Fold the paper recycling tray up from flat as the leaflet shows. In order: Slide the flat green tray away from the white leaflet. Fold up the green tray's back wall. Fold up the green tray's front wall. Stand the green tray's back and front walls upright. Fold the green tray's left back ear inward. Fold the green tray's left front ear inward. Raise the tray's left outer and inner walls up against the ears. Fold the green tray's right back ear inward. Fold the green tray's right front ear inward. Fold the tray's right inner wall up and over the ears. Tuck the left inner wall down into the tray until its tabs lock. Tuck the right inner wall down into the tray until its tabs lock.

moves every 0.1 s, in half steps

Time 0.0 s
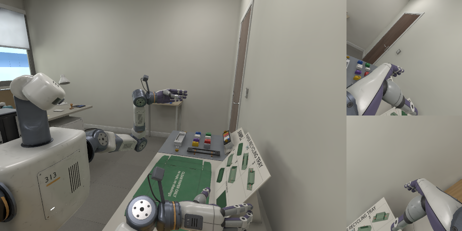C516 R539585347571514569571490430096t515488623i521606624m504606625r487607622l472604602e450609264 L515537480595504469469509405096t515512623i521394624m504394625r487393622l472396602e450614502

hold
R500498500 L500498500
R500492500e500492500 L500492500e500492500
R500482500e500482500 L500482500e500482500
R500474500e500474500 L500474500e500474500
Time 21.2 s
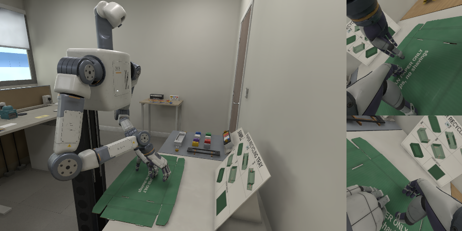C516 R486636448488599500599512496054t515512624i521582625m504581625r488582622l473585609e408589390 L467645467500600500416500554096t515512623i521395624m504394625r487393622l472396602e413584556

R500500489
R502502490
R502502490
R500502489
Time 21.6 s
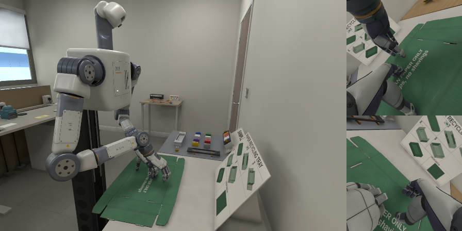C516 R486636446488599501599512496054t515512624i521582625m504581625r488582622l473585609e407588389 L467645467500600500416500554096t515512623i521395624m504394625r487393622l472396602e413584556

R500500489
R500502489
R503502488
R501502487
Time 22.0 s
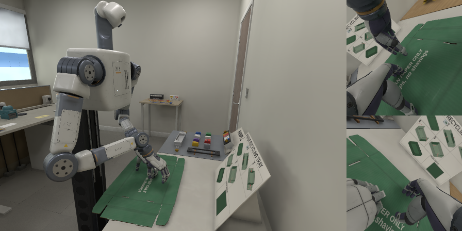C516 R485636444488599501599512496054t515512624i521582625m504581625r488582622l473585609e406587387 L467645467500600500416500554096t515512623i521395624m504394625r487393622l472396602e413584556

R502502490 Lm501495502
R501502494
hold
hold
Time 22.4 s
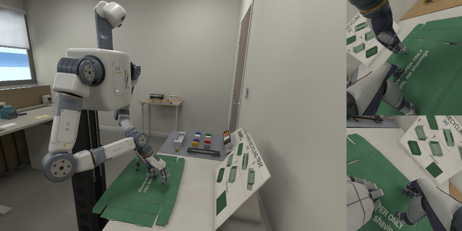C516 R485636443488599501599512496054t515512624i521582625m504581625r488582622l473585609e406587386 L467645467500600500416500554096t515512623i521395624m504394626r487393622l472396602e413584556

hold
hold
R505502498 Lm501494500
R508504497
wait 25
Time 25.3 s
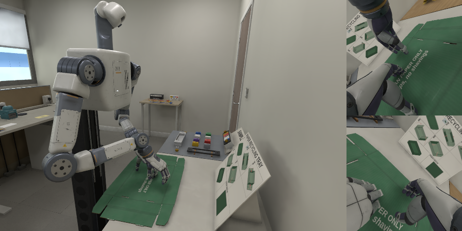C516 R485636443488599501599512496054t515512624i521582625m504581625r488582622l473585609e406587386 L467645467500600500416500554096t515512623i521395624m504393625r487393622l472396602e413584556

R550494500501500513500
R595486502500500526500e614512529
R621488506501498533500 L503520503505500509500
R616502513501498533500 L503516503504500506500
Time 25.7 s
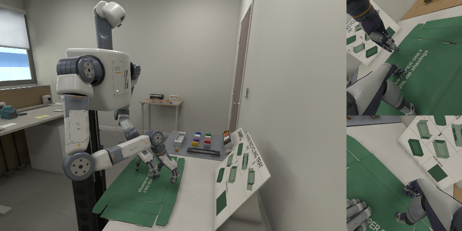C516 R499635443474596500596526496055t515512624i521582625m504581625r488582622l473585609e424589391 L467645467501600500415500553096t515512623i521395624m504393625r487393622l472396602e413584556

R590526515501498533500 L501514503502502505500m501496501
R560542513503498529500 L499510502501500503500
R530532506501498518500 L498508504499500493500m500497500
R508510501 L497504503496500483500m500501500
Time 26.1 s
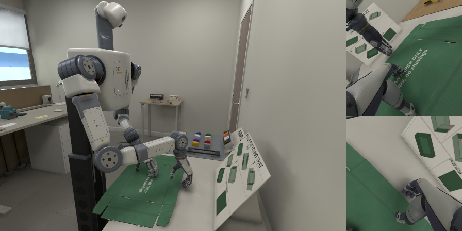C516 R513640446455589501589545498055t515512624i521582625m504581625r488582622l473585609e443587401 L467645468504600498416505554096t515513623i521395624m505389626r487393622l472396602e411583556

R496498500500500500500 L494502504496500479500m499502500
R491496501 L492502503496500479500m499503500
R490496502 L494502504497500481500m499504500
R483500504 L498504504498500488500
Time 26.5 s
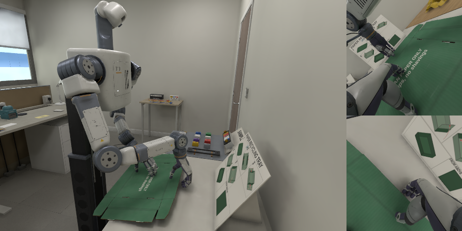C516 R511640446454589501589546498055t515512624i521582625m504581625r488582622l473585609e442587400 L466645468518598496417517554096t515512623i521395624m504390625r487393622l472396602e404580557

R473500506 L501504503m500503500
R465502507 Lm500503500
R472500505 L501504503501498498500
R481498503 L501506503500498500500m500503500
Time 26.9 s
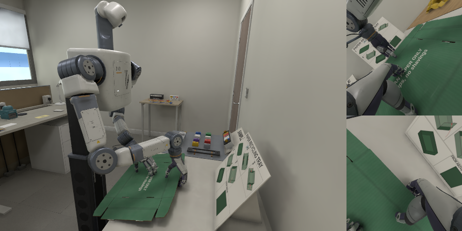C516 R505639447455589501589545498055t515512624i521582625m504581625r488582622l473585609e437588400 L466644468521598496418520553096t515513623i521395624m504393625r487393622l472396602e403579557

R490494502 L506508501503498512500t501499500m500502501
R495494502501500498500 L511510500509500525500t501499500
R497494501 L513516501511500535500t501498500
R495490502500500496500 L510520502510500537500
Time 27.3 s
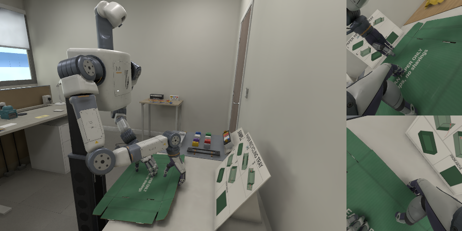C516 R504638447455589501589545498057t515512624i521586625m504581625r488582622l473585609e436588399 L467645467508600499416508554096t515511623i521395624m504395625r487393622l472396602e408582556

R488484503499500491500i500495500 L506522502510500528500t500501500
R478478506499500487500i500492501 L500524504509500519500
R469472506501500483500i500491501 Lm499498502
R462472508500498480500i500491501
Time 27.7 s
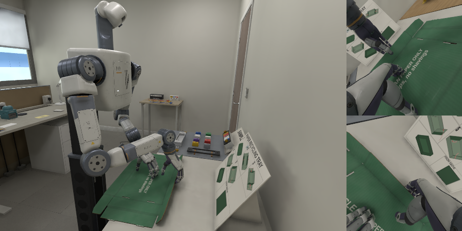C516 R500635448462593501593538497059t515512624i521587626m504585626r488584622l473585609e431589397 L467645467499600501416499554096t515512623i521395624m504396624r487393622l472396602e412584554

R457480510501498478500i500490500 Lm500497503
R452488510501500478500i500488499m501495499 Lm500496503
R448498510500500480500i500487499m501494499
R447508512499500482500i500486499e441498479 Lm500495502
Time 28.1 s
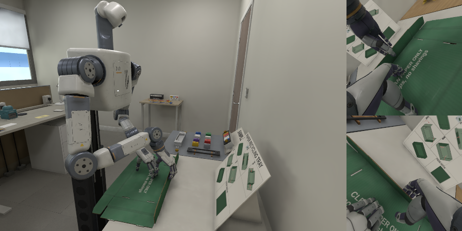C516 R493633449475597501597525497058t515512624i521586626m504584625r488582622l473585609e419590393 L467645467499600500416499554096t515512623i521395624m504396625r487393622l472396602e412584554

R452516510501498483500i500487499m500495500 Lm500494502
R459520509502498486500i500487499
R472518505501498492500i500488499m500496500
R481514503499500497500 Lm501494501
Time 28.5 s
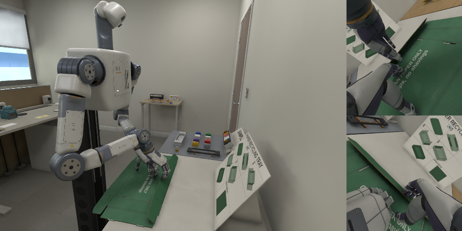C516 R485635451488599501599512498054t515512624i521581625m504581625r488582622l473585609e410589390 L467645467500600500416500554096t515512623i521395624m503395626r487393622l472396602e412584555

R490510498500500500500 Lm501494501
R492510494m500497500 Lm501493501
R491508490 L500526504
R490508487i499491499
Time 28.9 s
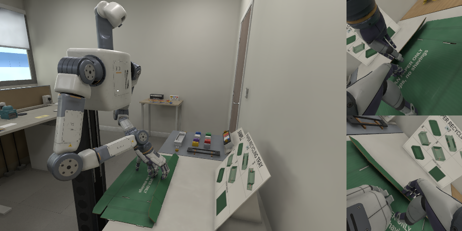C516 R485635451490599501599510498054t515512624i522581625m504581626r488582622l473585609e408588389 L467645467500600500416500554096t515512623i521395624m504395626r487393622l472396602e411584555

R491510485 Lm501492500
R493510486m499498499
R496510485 L503526503
R498510484 L506526502
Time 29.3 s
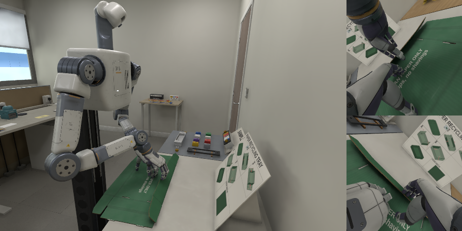C516 R484635449490599501599510498054t515512624i521581625m504581625r488582622l473585609e407588388 L467645467500600500416500554096t515512623i521395624m504394626r487393622l472396602e411584555

R501510483i499492500 L508526501
R502510481 L510526502m500491500
R503510482i499493500m500502501 L510526502
R503510484 L510526502
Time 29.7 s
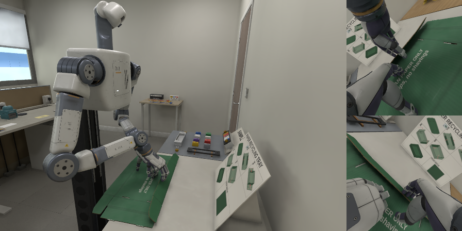C516 R484635446489599501599511498052t515512624i521579625m503580625r488582622l473585609e407587386 L468645467500600500416500554096t515512623i521395624m505398626r487393622l472396602e412584554

R504510485i499495499 L512526503m500487499
R504508485i499496500 L512526503m500485499
R504508485i499497500 L512526503m499483498
R504508485 L512526503m499481498
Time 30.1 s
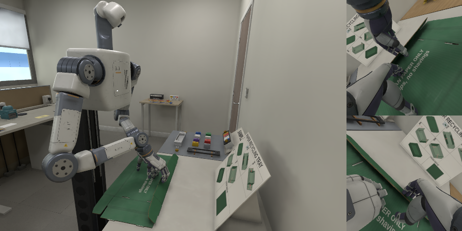C516 R485636445489599501599511498053t515512624i521579625m503582626r488582622l473585609e408586384 L468644467499600500416499554096t515512623i521395624m505400626r487393622l472396602e413585554

R506508485i499498500 L514526504m498480498
R506506485i500498500 L512526503m498481498
R504506486i500499500
R501506487i500499500
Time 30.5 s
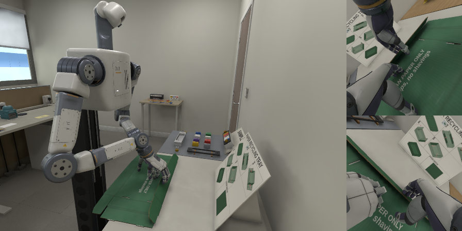C516 R486636442489599501599511498054t515512624i520580626m503582626r488582622l473585609e408586383 L470645466499600501416499554096t515512623i521395624m504386624r487393622l472396602e414585553

R500506489i500499500 L507522505m498494499
R499506493 Li500500501m498499501
Ri500498500 Lm498502502
Lm499505503
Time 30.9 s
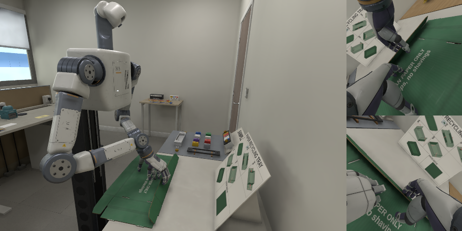C516 R486636441489599501599511498055t515512624i521582626m503582626r488582622l473585609e407585382 L470645466499600500416499554096t515513623i521395624m504379622r487393622l472396602e414585554

Lm499507504
Li500499499m499510504
R492506499 L502520505m499512504
R481508498 Lm499514504
R477508497i500497499 Lm499516504
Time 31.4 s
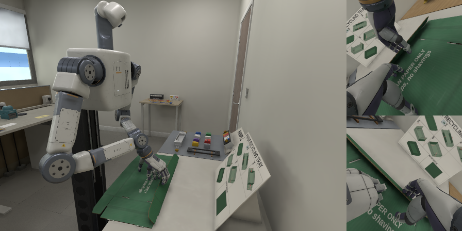C516 R485636441489599501599511498056t515512624i521583626m503583626r488582622l473585609e406585382 L471645466499600500416499554096t515512623i521395624m504381623r487393622l472396602e415585553

R483508493i500495499m501498499 Lm499517504
R491508492 Li500500501m498519504
R493508491t500497500i500497500m501499499r500503500l500502500 Lm498521503
R499498491498494510500t500496500i500498500m500501499r500504500l500501501 Lm498523503
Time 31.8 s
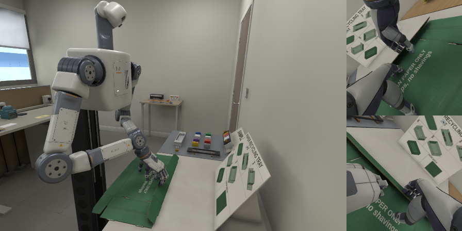C516 R483636440489599501599511498058t515512624i521584625m505584625r488583622l473585609e405584381 L471645466499600500416499554096t515512623i521394624m504384623r487393622l472396602e415585553

R508484492498484519500t500497500r500503500l500502500 Lm498525503
R517472496499476523500t500494500i499503501m500505500r500505500l501502500 Lm499523503
R519466497499474523500t500498500i499501501m500502501r500501500l500502500 Lt500498501i500502501m499523503r500503500l500502501
R511462500500474520500t500492500i500507501m500508501r500508500l500508498 L495510511m499523503e513504501
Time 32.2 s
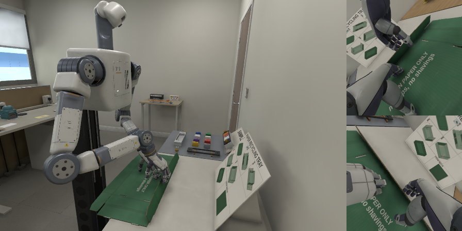C516 R485631438476597497596524511067t515506624i520589625m504588625r488588622l473589609e414584378 L471645466499600500416499554096t515512623i521395624m504394623r487394622l472396603e415585553

R500462500499474517500t500497500i500502500m500502500r500503500l500503499 L493494510t500495501i500504501m500520502
R487478501497474512500t500491500i500510500m500509500r500509500l500508497 L491480505505510509500i500501500m500504501r500503500l500502501
R475500502499474508500t500497500i500503500m500503500r500503500l499504499 L492468494499526506500t500496501i500499500m501496500l500499500
R472520503500474504500t500491500i500508500m500509500r500509500l499507497 L485464485498536504500t500497500i500500499m501492500r500504500l500501501
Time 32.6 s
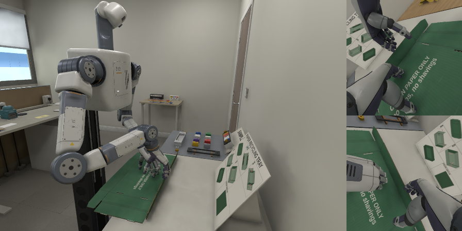C516 R483626439468594492591533527081t515499624i521597626m504594625r487595622l473594607e420582375 L470642467496600502419496558088t515507624i521401626m503408626r488398622l472398604e419586556

R475530502500474500500t500496500i500502500m500504500r500504500e492486479 L474470480497538503500t500495500i500500499m501498500r500505500l500502501
R480534502502474494500t500492499i500507499m500509500r500506499l500507496 L466480479496536500500i500503500r500505500l500506503
R474542504504474495500t500496499i500503499m500505500r502506500l500504498 L462488482494534499500i500499500r500506500
R481542503508474491500t501495499i501507498m500506500r502507500l500505497 L455494483494534499500t500487501i500507501m500505499l500505502
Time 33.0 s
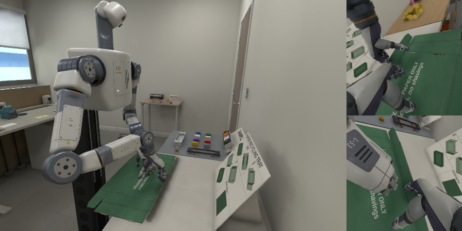C516 R478633439473595486584530545096t515491624i521601626m504603626r487603622l472602603e417580371 L463636462496600500439497579084t515502624i521402626m504404626r488404622l472403606e426585560

R487532499511474485500 L454496487492532499500t500495500i500504500m500504500r500505500l501501501
R490532498512474481500r500502500 L453498488492528499500m500505500l501504502
R489532500514474482500t500499500 L452500490490524498500t499499499i500503499m500505500r500505500l500505502
R489534500517474481500 L451502492491522496500l500501501
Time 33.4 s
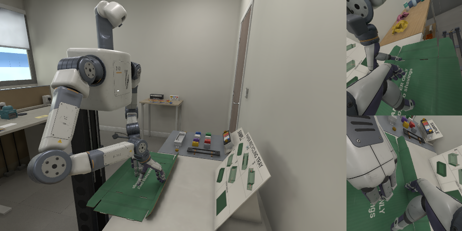C516 R476639439488599490577515562096t515488623i521605624m504606626r488606622l472603603e412575365 L453636459497600495457503590073t515496624i521407626m504410625r488410622l472407608e428583564

R494530498519476480500 L454504495489518495500t500495500i500505500m500505500r500505500l500504501
R497530497515482485500 L454504495486516496500i500505500l500505501
R499532497 L455506498486512496500t500495500i500505500m500505500r500505500l500506501
R500532500501498498500 L457508499485510496500i500504500l500501499
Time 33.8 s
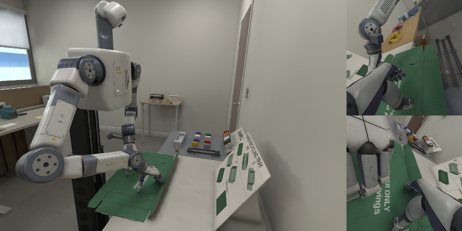C516 R476645439500600500569500572096t515488623i521605624m504606625r488606622l472603603e410572361 L444636458500599487468513594062t515491624i521413625m505415625r488415622l473416611e426581568

R498530499 L461510500485506494500t500495500i500505500m499505500r500505500l499498499
R499530497 L462510501483502493500i500505500r500504500l499497498
R499530497r498502499 L464510502483500495500t500495500i500505500m500505500r500505500l499499498
Rr498503499 L468512504481496494500t500496500i500505500m500504500r500504500l499504498
